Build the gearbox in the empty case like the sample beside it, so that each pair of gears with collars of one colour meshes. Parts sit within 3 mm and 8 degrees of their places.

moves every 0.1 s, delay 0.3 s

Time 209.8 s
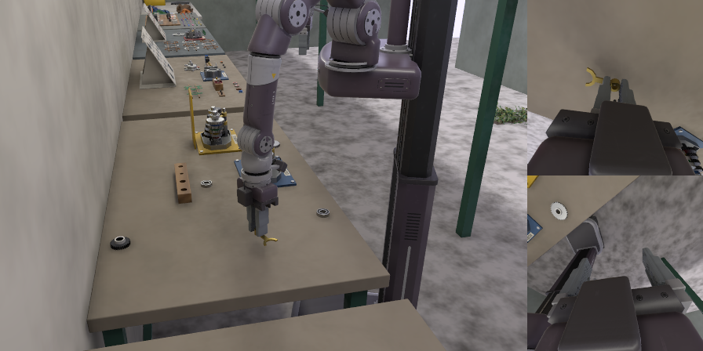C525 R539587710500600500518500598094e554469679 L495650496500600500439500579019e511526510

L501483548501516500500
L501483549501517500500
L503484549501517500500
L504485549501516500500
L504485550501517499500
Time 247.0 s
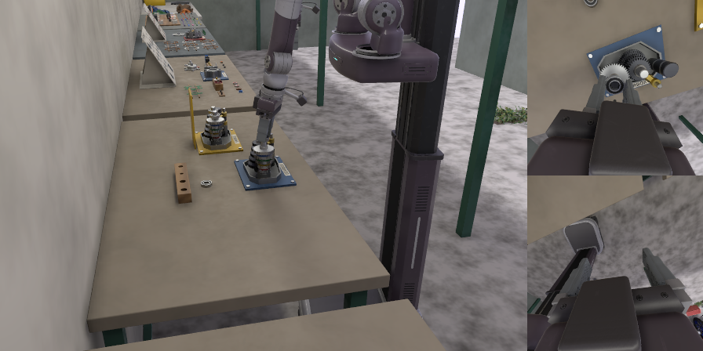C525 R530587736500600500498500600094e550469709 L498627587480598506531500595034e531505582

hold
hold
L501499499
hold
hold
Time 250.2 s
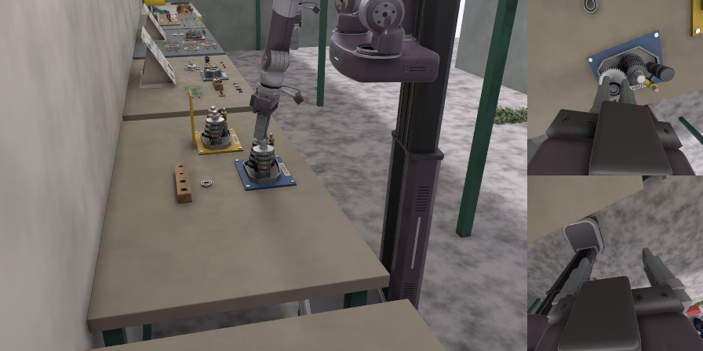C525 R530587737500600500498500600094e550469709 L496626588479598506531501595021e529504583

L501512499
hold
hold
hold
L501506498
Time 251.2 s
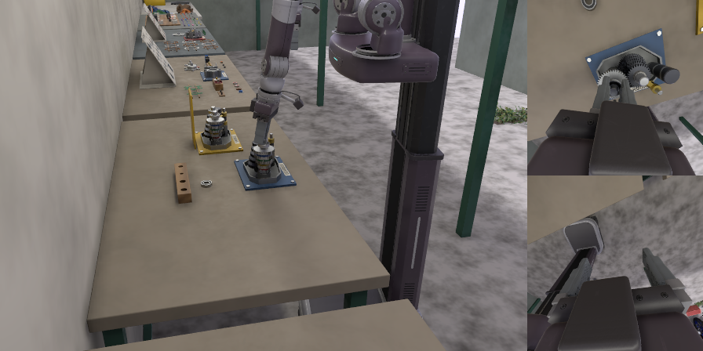C525 R530587736500600500498500600094e550469709 L496630588480598506531500595021e529507583

L501461500
L501464499
L501473499
L501483499
L501491499
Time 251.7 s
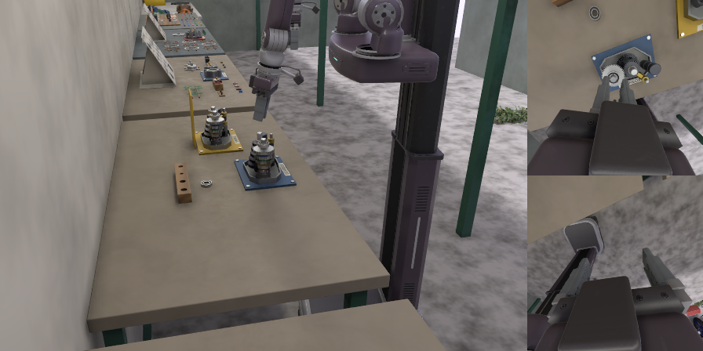C525 R530587736500600500498500600094e550469709 L496610588479598506531501595021e530488583

hold
L502500499
hold
hold
hold
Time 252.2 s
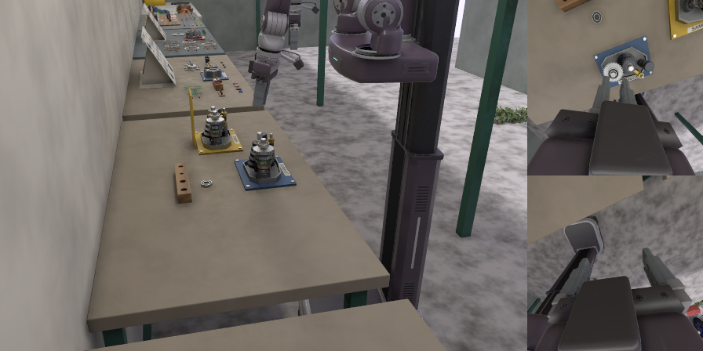C525 R530587736500600500498500600094e550469709 L496601588480598506531501595021e530479583

hold
hold
L502499499
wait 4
L500499500501500500500
L498499502502500500500
L497499505503499500500
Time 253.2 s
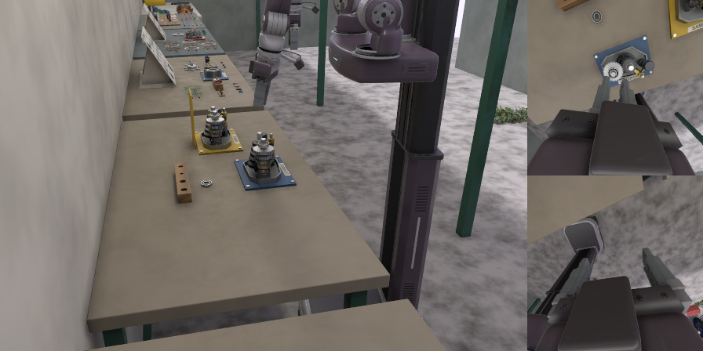C525 R530587736500600500498500600094e550469709 L496601588480598506531501595021e530479583

L496499508504498500500
Re500500500 L496498509505497500500e501502501
L498498510505497498500e503502500
L501498509505497497500e501502501
L503499508505497495500e499502500
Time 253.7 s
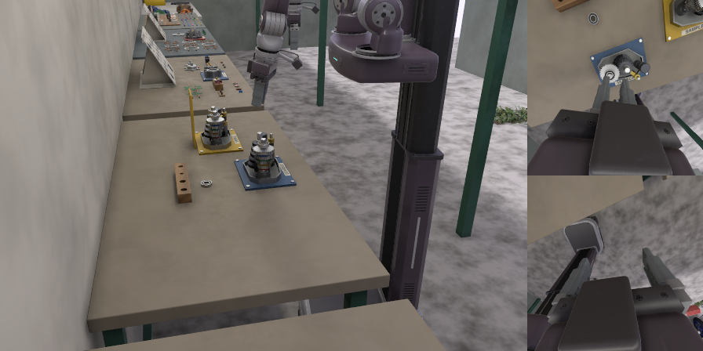C525 R530587736500600500498500600094e550469709 L494601590480597510529497596021e528479583

Re501501500 L504500505503496494500e500503501
L506501501501496493500e500502501
Re500500501 L508501497499495492500e500503501
L508501493496495492500e499502501
L506500489494495494500e499501502
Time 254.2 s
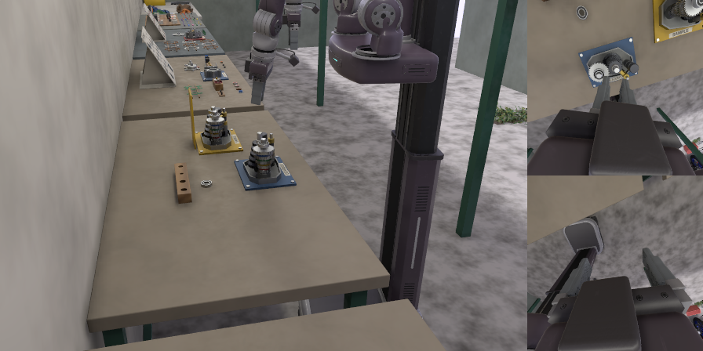C525 R530587736500600500498500600094e551469708 L494601595486598516523487597021e529480584

Re500500501 L504500487493495495500e500502501
L503500487493495496500e500502501
L502500487493496498500e499501501
L501500489494497499500e499501501
L500499493496498499500e500500501
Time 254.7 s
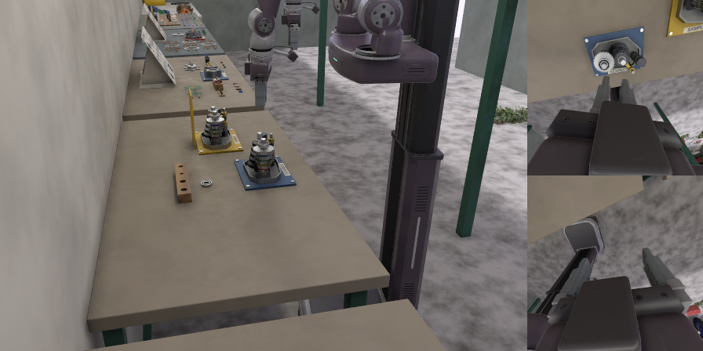C525 R530587736500600500498500600094e551469709 L497602592497600509512492599021e528481584

L500499496e500500500
L501499498e500500500
Le500499500
hold
hold
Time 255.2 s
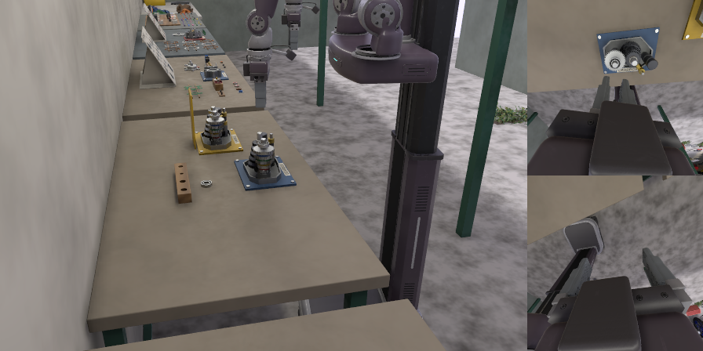C525 R530587736500600500498500600094e551469709 L497602587500600500507500600021e528482585

L496506498500501500500
L489514497500502500527
L479525495500503500500
L471534493500505500500
L466539492500506501500
L465540492500506501500
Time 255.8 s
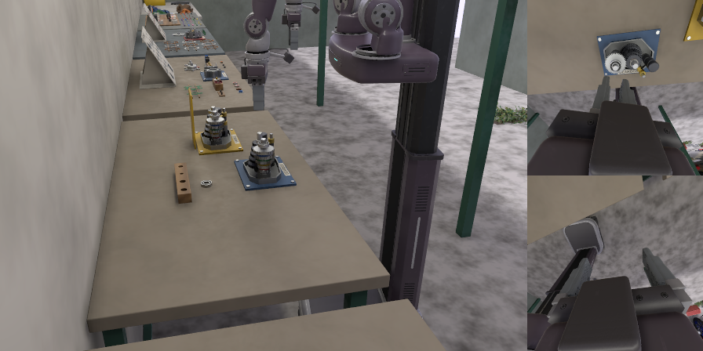C525 R530587736500600500498500600094e551469709 L495605587500600500509500600025e525485584

L465539492500506501500
L465539492500506501500
L465540492500505501500
L465541492500505502500
L466540492500506502500
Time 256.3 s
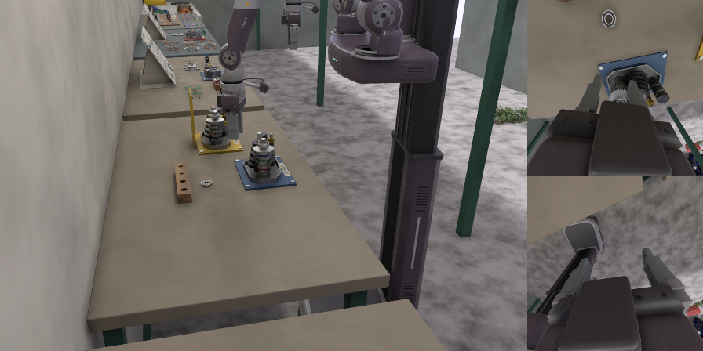C525 R529587736500600500498500600094e551469709 L476625583501600500519500598048e509507582

L469538493500506501500
L479531495
L489520497500502502500
L495509498
hold
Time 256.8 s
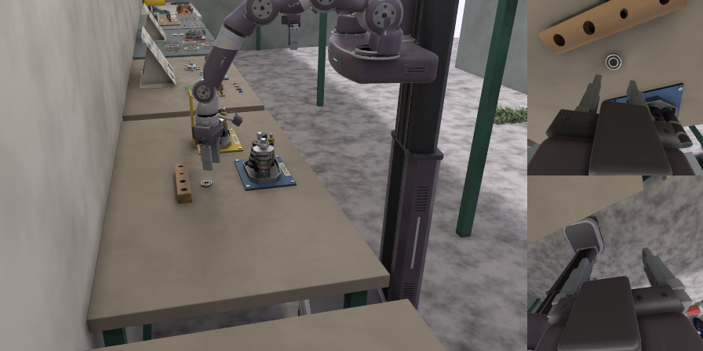C525 R530587736500600500498500600094e551469709 L458648579502600500529500596048e500536580

hold
hold
hold
hold
L500503501
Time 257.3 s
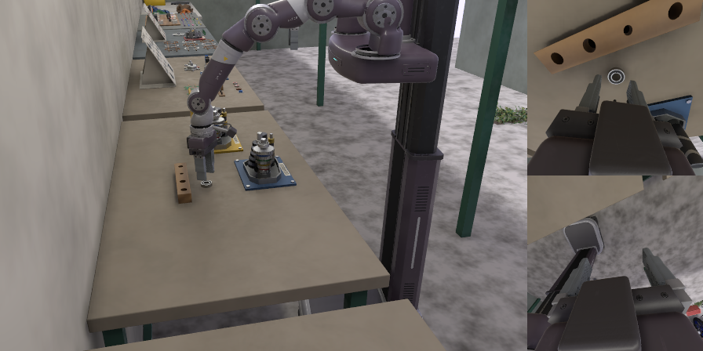C525 R530587736500600500498500600094e551469709 L455653578500600500531500595048e500543579

L500508501
L500513501
L500515500
L501512500
L501508499
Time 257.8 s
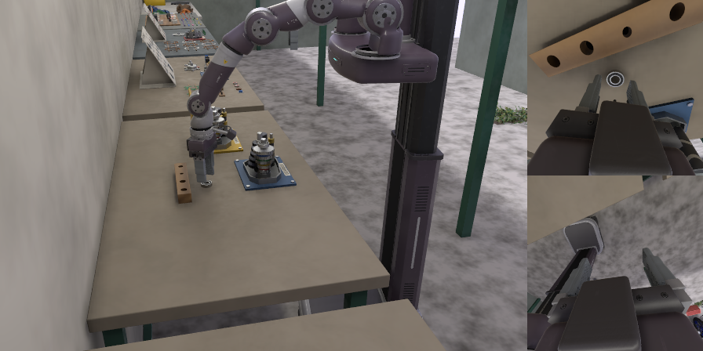C525 R530587736500600500498500600094e551469709 L454656579500600500531500595048e500545579

hold
L501500499
L501500500500500500460
L501500500500500500460
L501499499500500500466
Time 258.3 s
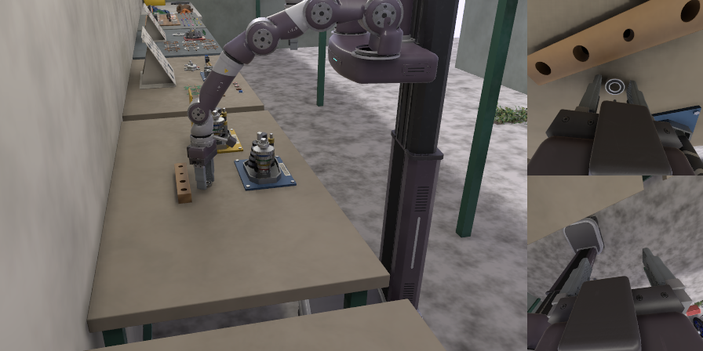C525 R530587736500600500498500600094e551469709 L454661579500600500531500595048e500552580

hold
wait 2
L501491500
L502482500
L504470501501501500500
L509460503501503500500
